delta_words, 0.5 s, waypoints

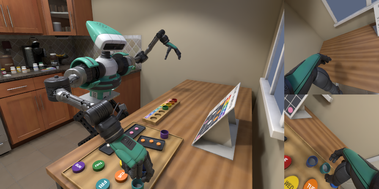R -19 390 364, 0 100 1, 92 0 -40, 45, tips 15 17 124, 24 77 125, 6 77 125, -10 40 66, -21 39 60. L 258 155 1334, 1 100 0, -100 1 1, 96, tips 15 12 123, 21 -106 124, 4 -106 125, -13 -107 122, -28 -104 102. Base. Camera 464, 0 34 94, 100 0 0

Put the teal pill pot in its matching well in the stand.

R right 2 down 25 near 1 tipaway 0 close 1t500501500i500498500m500499500r500500500l500500500 L right 0 B500500500
